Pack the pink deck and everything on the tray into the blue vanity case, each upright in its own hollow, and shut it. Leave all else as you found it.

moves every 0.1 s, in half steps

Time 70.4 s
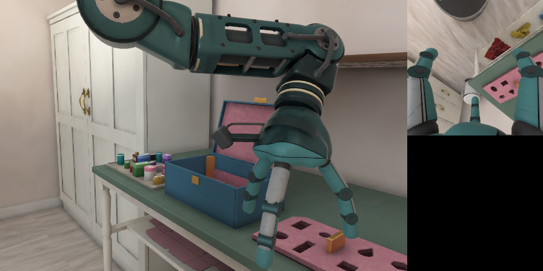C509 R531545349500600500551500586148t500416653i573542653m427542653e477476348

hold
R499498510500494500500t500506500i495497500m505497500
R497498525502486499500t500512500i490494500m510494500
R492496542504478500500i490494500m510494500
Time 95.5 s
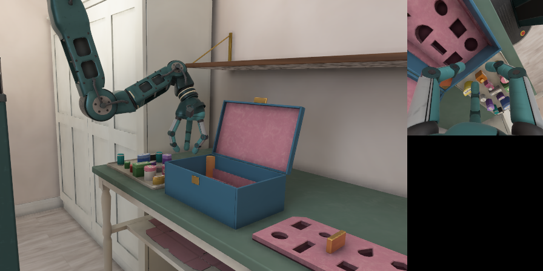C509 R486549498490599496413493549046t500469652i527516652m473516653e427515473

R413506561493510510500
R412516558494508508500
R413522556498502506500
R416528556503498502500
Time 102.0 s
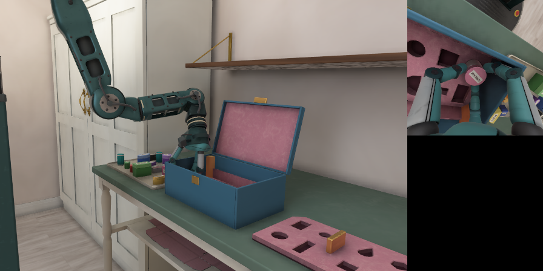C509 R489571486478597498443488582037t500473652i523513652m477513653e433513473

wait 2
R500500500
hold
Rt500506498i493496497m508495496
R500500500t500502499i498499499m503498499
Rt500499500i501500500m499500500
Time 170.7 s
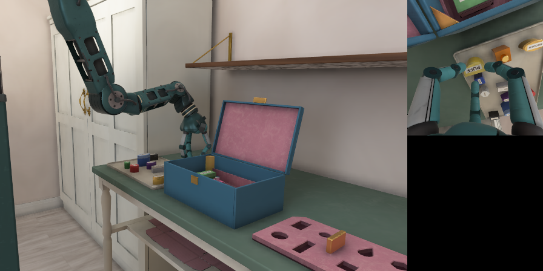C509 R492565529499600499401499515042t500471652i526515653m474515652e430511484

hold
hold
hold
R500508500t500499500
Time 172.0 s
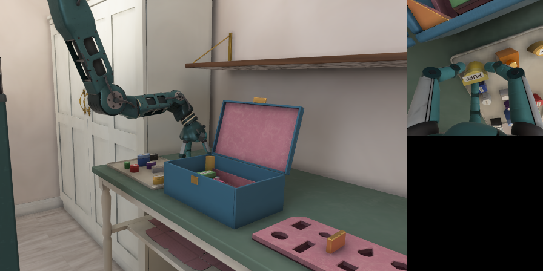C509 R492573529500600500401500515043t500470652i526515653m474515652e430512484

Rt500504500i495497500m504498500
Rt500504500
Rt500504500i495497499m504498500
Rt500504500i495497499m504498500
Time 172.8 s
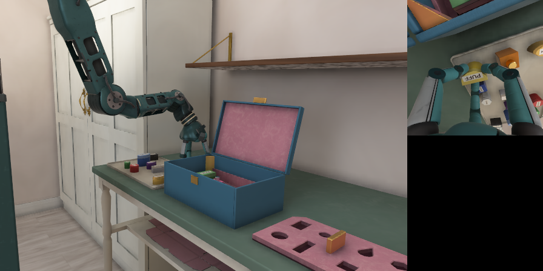C509 R492572529500600500401500515030t500476652i519511653m479512653e430512484

Ri491495495m509495496
R500498500t500505498i493496497m508496497
R500480500
R501458498
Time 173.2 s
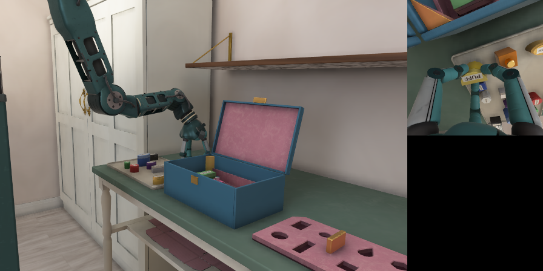C509 R492571529500600500401500515029t500477652i518510652m480512652e430512484

R505432493
R506412487
R510398483t500506498i492496497m509495496
R513394478i491495496m510494495
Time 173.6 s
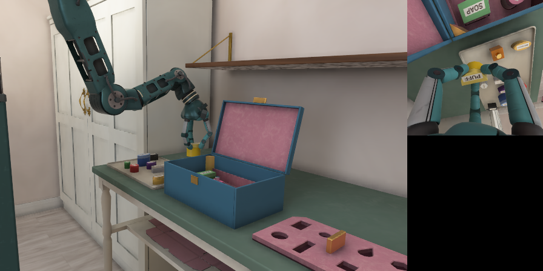C509 R494550526501600501401500515028t500477652i518510652m480512652e431511484

R519396467t500507497i490495496m511494495
R527406455
R539432435
R549460417499502502500
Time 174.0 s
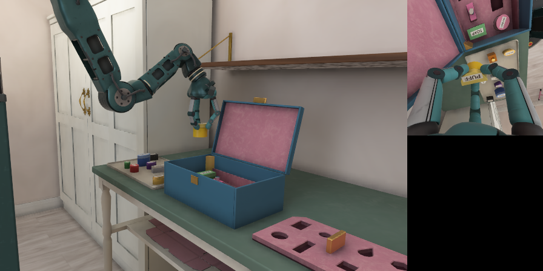C509 R501533515500600501401500515028t500477652i518510652m480512652e437509484

R552496409
R553524408
R549542410
R549552414
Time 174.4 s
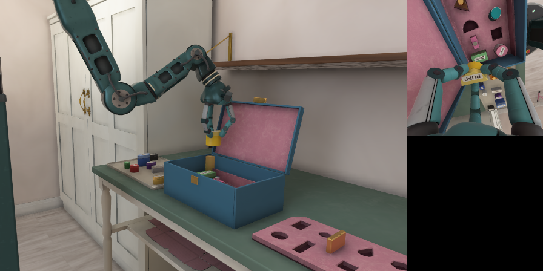C509 R512538495499600500401499516028t500477652i518510652m480512652e440510476

R546564422
R541572428
R534578438
R527580451500502497500
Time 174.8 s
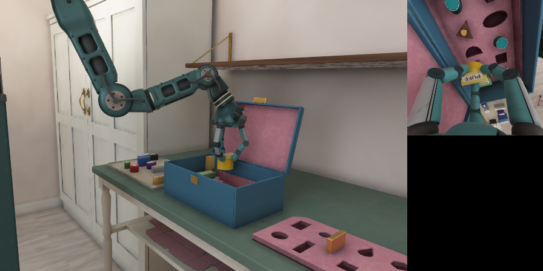C509 R520552481499600500401499516028t500477652i518510652m480512652e441511469

R515572472
R507556490
R502530497
R500510500500500500500
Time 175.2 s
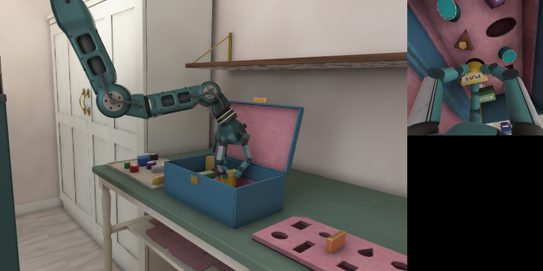C509 R522564477500600500401500517028t500477652i518510652m480512652e440511468

hold
hold
R500504500500494497500
R501510498500490497500
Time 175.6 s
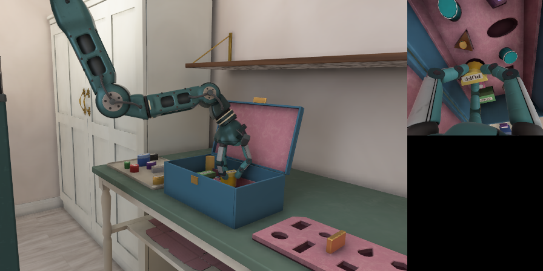C509 R522564477500600500401500515028t500477652i518510652m480512652e440511467

R500510497501492498500
R498510499501494498500
R499512502
R500514500
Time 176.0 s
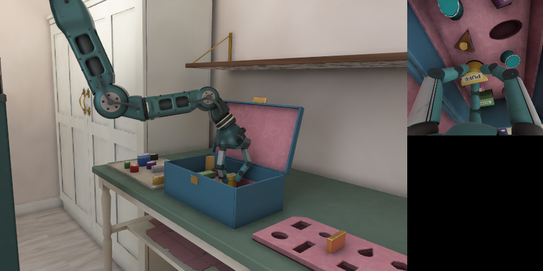C509 R522567477501600501401501511028t500477652i518510652m480512652e439512467

R500514500
R500514500
R500516500
R500514500
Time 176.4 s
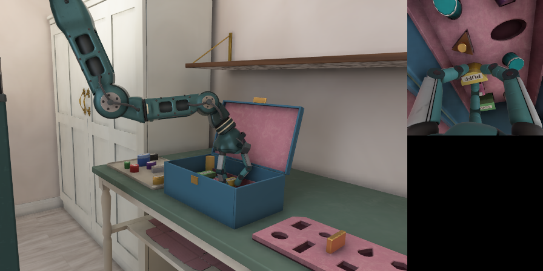C509 R522570477501600501401501510028t500477652i518510652m480512652e439512467

R500508500
hold
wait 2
R500500500t500503499i495498498m505496498
R500502500t500501500i499500500m501500500
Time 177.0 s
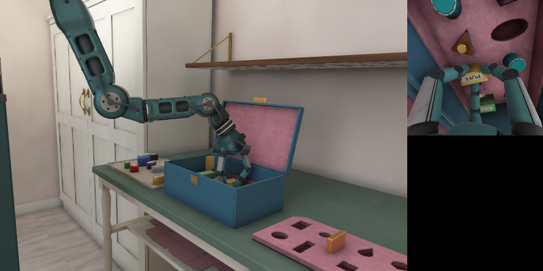C509 R522571477502600501401501511028t500477652i518510652m480512652e439512467

R500500500t500499500i501500500m499500500
R500494500t500498500i501501500m499501500
R499480502t500498500i502501500m498501500
R494466505t500497500i503501500
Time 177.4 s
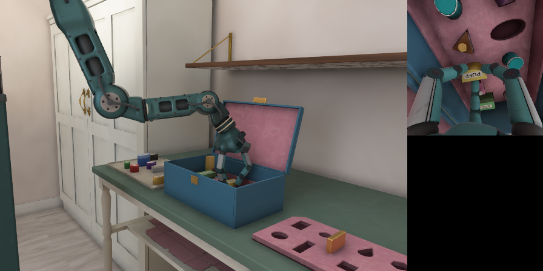C509 R522569477502600501401502511033t500475652i520511652m478513652e438512467

R483450517499496502500t500494500i507504500m495503500
R469440530499492502500i507504500
R450442546497486500500
R436450560497480500500
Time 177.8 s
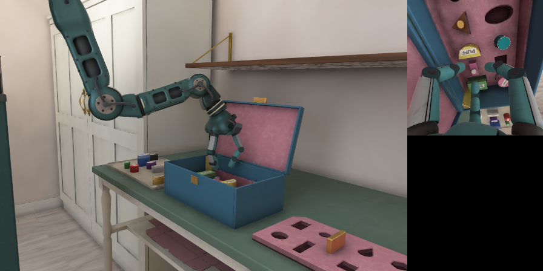C509 R516558483502600500400502505044t500469652i526515652m473515652e434513468

R428458567496476499500
R427462568494472501500
R426472570496468502500
R425486572496468502500
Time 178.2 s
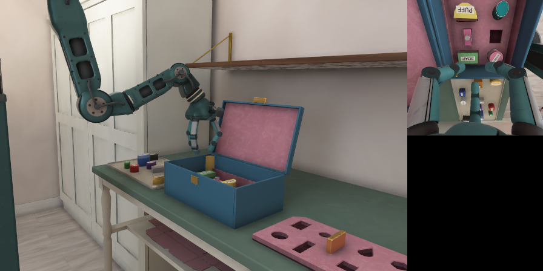C509 R498550500503600496402502481046t500469652i527516652m473516652e425515470

R425504572496470502500
R426520570496472502500
R433540563496478502500
R446556552499486502500
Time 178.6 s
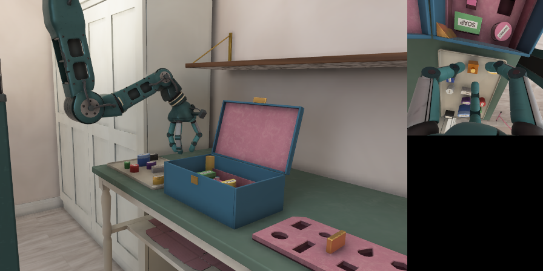C509 R482555514503600493407500463046t500469652i527516652m473516653e418516469

R465560532502492501500
R484554516502496501500
R495532507
R500512500
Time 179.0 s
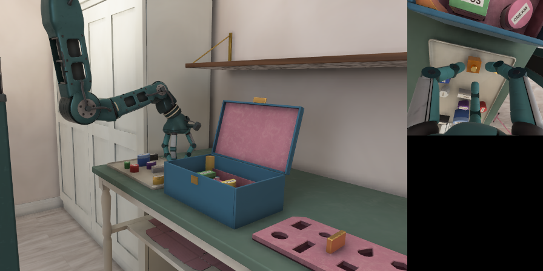C509 R479565518503600493408500461046t500469652i527516652m473516653e415517468

hold
hold
R498508499t500498500i502501500m498501500
R498518499500498500500
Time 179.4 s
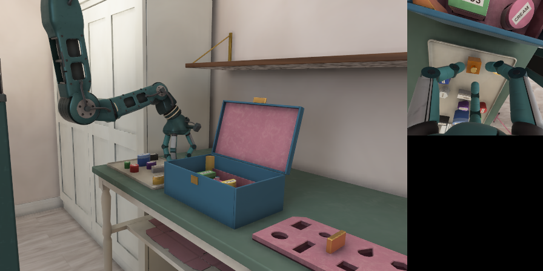C509 R479565517503600494408500461046t500469652i527516652m473516653e415517468

R500532500
R502540501
R500538500
R500528500
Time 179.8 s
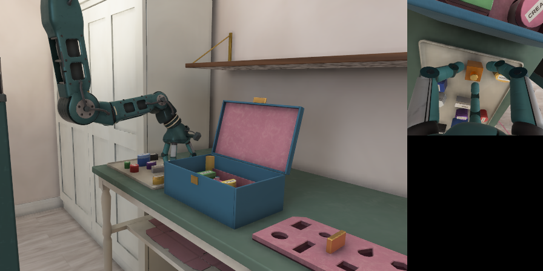C509 R479573517502600493408500460050t500467652i529517652m471517653e415517467

R500516500
hold
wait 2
Rt500504501i496498500m505497500
hold
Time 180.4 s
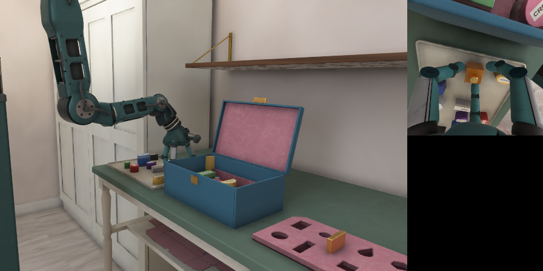C509 R479575517503600494408500460049t500467652i529516652m471516653e415517467

Rt500504500i496498500
Rt500506500i496498500m505497500
Rt500506500i496498500m505497500
Ri496498500
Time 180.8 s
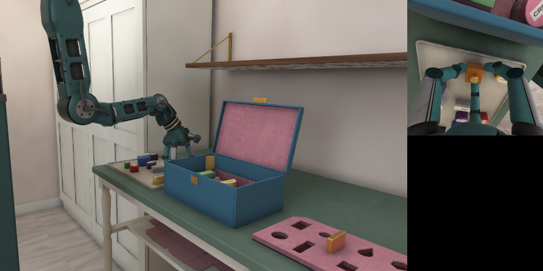C509 R479575517503600494408500460039t500472653i525514652m476514653e415517467

Rt500502499i497498499m503498499
Rt500505497i492496497m508496496
Rt500509496i488493495m512493494
hold
R500490500
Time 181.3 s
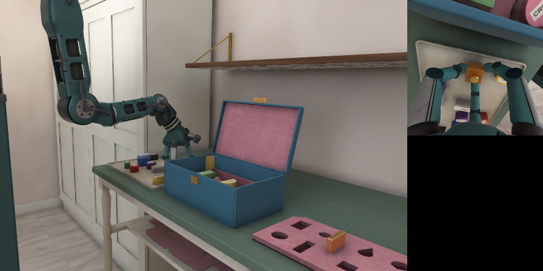C509 R479575517503600494408500460036t500474652i524514652m478513652e415517467

R501472498
R503450492500504500500
R505430486500508500500m510494496
R509420477500516500500
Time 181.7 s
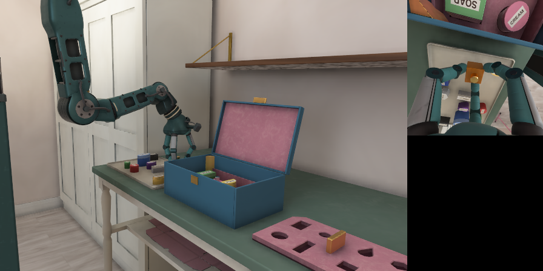C509 R480563515503600494407500464036t500474652i523514652m478513652e415517467

R516418467500526500500
R517426463500534500500
R515438464500536500500
R515452469500536500500
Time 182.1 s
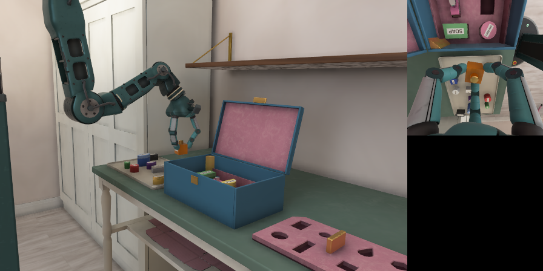C509 R483548507501600494401501488036t500474652i523514652m478513652e418516469

R514466470502536501500
R512478472502536501500
R513488475500536500500
R513494475498536499500
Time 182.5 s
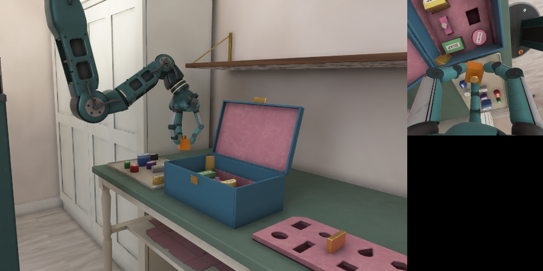C509 R486544502500600495401500515036t500474652i523514652m478513652e421516471

R510498475500534500500
R510500475500534500500
R510500475499536502500
R512500476499536502500
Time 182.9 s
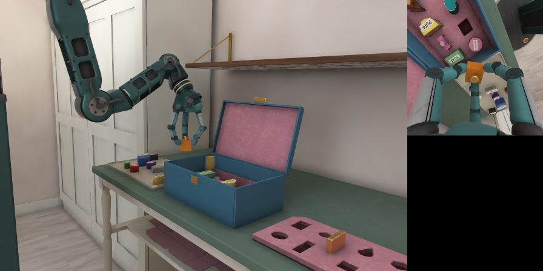C509 R488544496498600496409500541036t500474652i523514652m478513652e424515472

R512502476500536500500
R510504475500536500500
R510506475497534500500
R511510474497534500500
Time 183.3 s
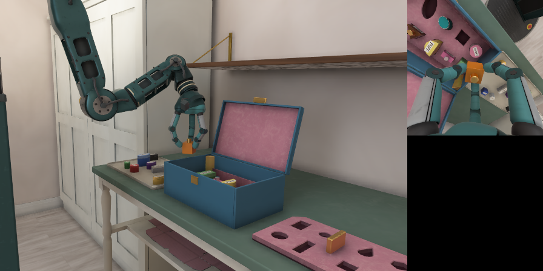C509 R491545491497600496423500563036t500474652i523514652m478513652e427514473

R511516474499536502500
R512522472499536502500
R514524470500536500500
R515528469500536500500
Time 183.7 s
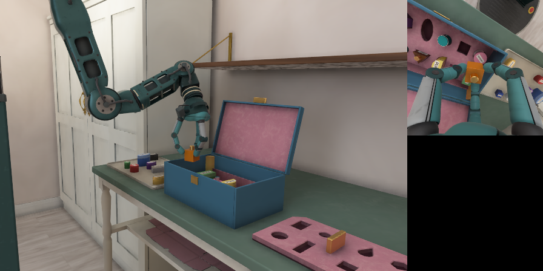C509 R493550485495600497443499582036t500474652i523514652m478513652e430514473

R514532466497534500500
R515542464497532500500
R515554464499528502500
R512558472500520500500
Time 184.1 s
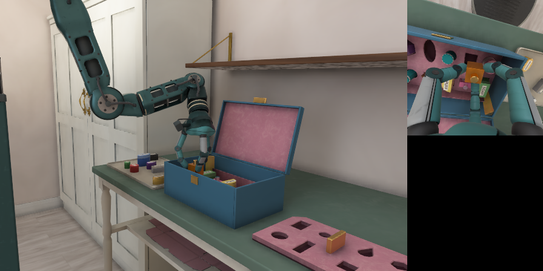C509 R497560477493600497463500593036t500474652i523514652m478513652e433513471

R507554483498510499500i489493495m510495496
R502538494500504500500
R500516500
hold
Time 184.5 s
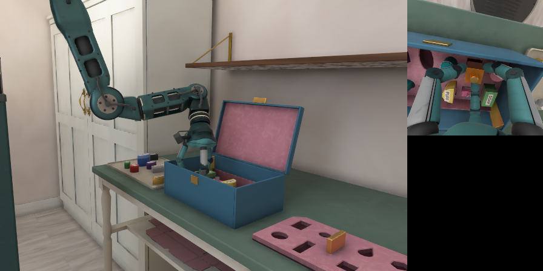C509 R497566476493600498466500594036t500474652i523513652m478513652e433513471

hold
R498504499498498499500
R500510500497498500500
R499512502i490492495
R499512502i490492495
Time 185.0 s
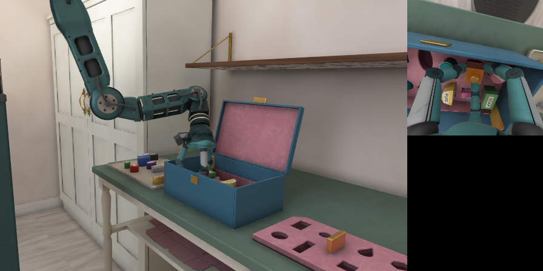C509 R497568476493600496465501594036t500474652i523513652m478513652e433513471

R500512500i490492495
R500512500i490492495
R500514500i490492495
R500516500i490492495
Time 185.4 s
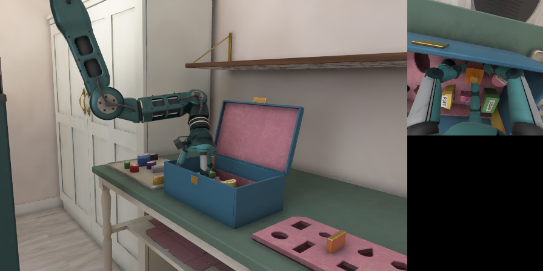C509 R497571476493600497465501594036t500474652i523513652m478513652e433513471

R500516500i490492495
R500514500i490492496
R500508500i490492496
Ri490492496
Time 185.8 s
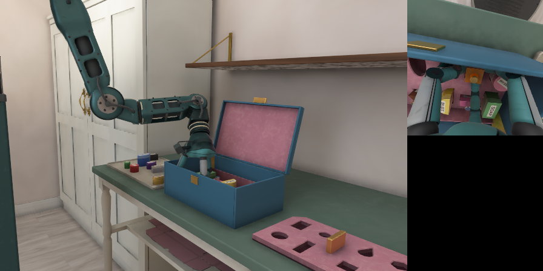C509 R497574476493600497465501594036t500474652i523513652m478513652e433513471

Ri490492495
Ri490492495
Rt500507497i492494496m507496497
R500500500t500502499i497498499m503499499
R500502500t500499500i501500500m499500500
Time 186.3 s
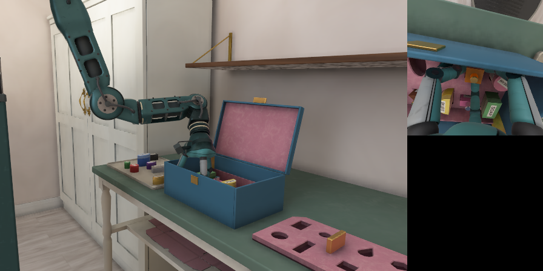C509 R497574476493600497465501594036t500473652i524514652m478513652e433513471

R500500500t500499500i501501500m499501500
R500494500t500498500i502501500m498501500
R499480502t500498500i502501500m498501500
R497466505t500496500i503502500m497502500
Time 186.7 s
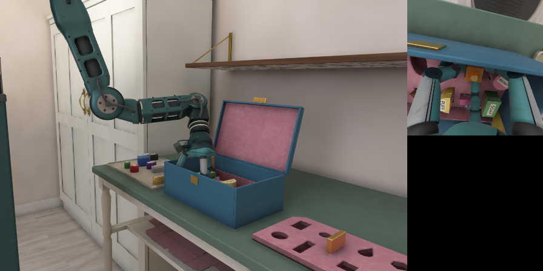C509 R497573476493600497465501594041t500471653i526515652m476514652e433513471

R490446515500498500500i502501500m497502500
R483430527500496500500
R472426544501492498500
R462432557502484497500
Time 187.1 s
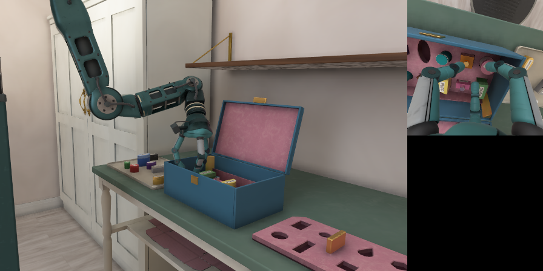C509 R494559482494600497462501592047t500468653i528516652m473516653e431514472

R458446559506476492500
R460460557506472487500
R456476562509470487500
R452488571510468490500
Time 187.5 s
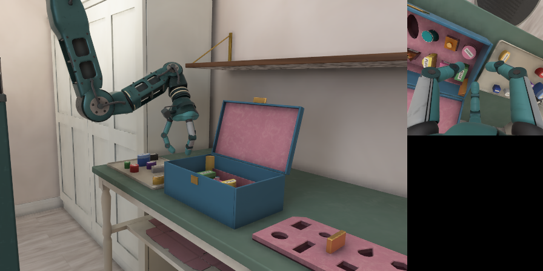C509 R485549495503600501444501583047t500468653i528516652m473516653e423515472

R448498581512466494500
R444506586511468498500
R445510588510470503500
R445512588509472504500
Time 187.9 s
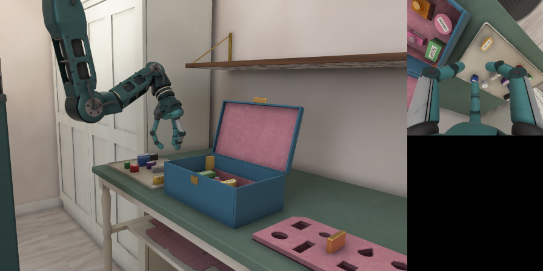C509 R473550513505599509426497567047t500468653i528516652m473516653e418516472

R444510590510474507500
R442510589507474510500
R444510590505476511500
R445512588502478511500
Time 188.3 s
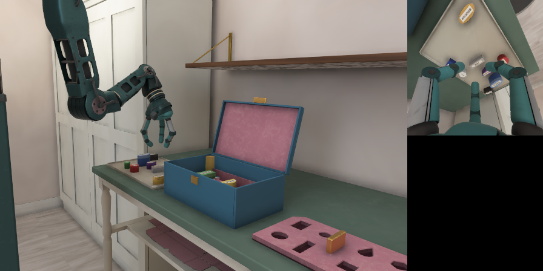C509 R462552530498599514416491553047t500468653i528516652m473516653e418515479

R445510588498480513500
R445510591494484515500
R446510589488488516500
R449514586483494517500
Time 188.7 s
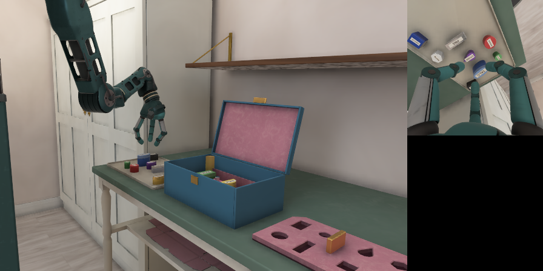C509 R448555552485599507411483542047t500468653i528516652m473516653e420510494

R459520569479506512500
R472524546477518508500
R484526526482526502500
R492526511487528498500
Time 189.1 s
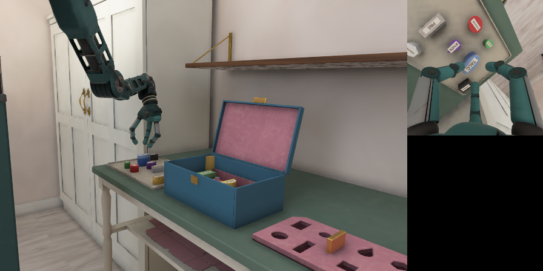C509 R441560563479597494417485553047t500468653i528516652m473516653e422500512

R496528502492526494500
R499524502496520495500
R499514502498512496500
hold
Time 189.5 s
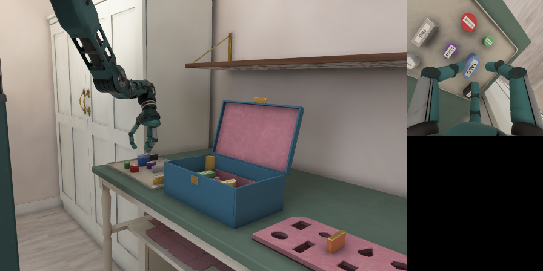C509 R440564564481598493426490566047t500468653i528516652m473516653e423496516

hold
hold
R500508500502500501500
R502518501500502503500
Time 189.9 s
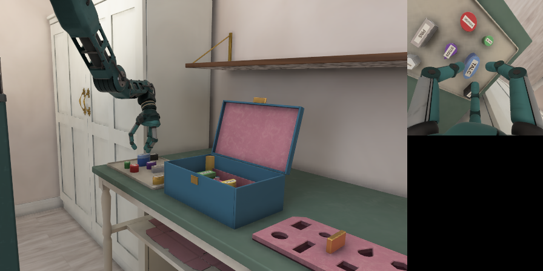C509 R440565564481598493426490566047t500468653i528516652m473516653e423496516

R502530501500502503500
R502534501
R500532500
R500524500
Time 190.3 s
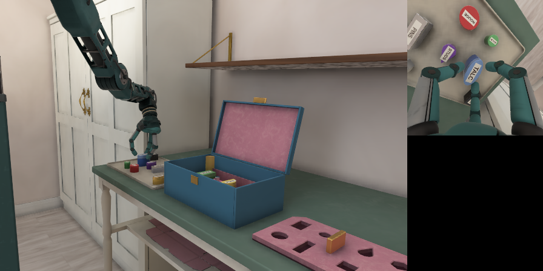C509 R440572564479598493426489567047t500468653i528516652m473516653e424494518

R500512500
hold
hold
Rt500503500i498499500m503499500
Rt500505500i496498500m504497500
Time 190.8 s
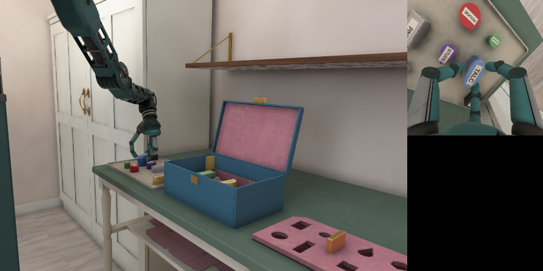C509 R440573564479598494426489567047t500468653i527516652m473516652e424494519

Rt500505500
Rt500505500i496498500m504497500
Rt500505500i496498500m504497500
Rt500505500i496498500m504497500
